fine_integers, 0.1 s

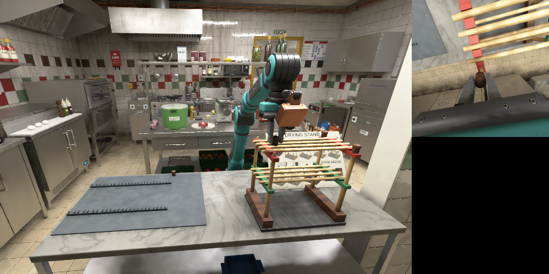R 719 -300 372, 8 -3 -100, 33 94 -1, 24. Base. Camera 1146 -753 589, -85 40 -34, 42 91 0
71926,-30005,37184,5095,30170,-315,2438,0,0,0

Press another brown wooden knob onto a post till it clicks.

72088,-29713,37109,5097,30167,-264,1637,-1,0,1
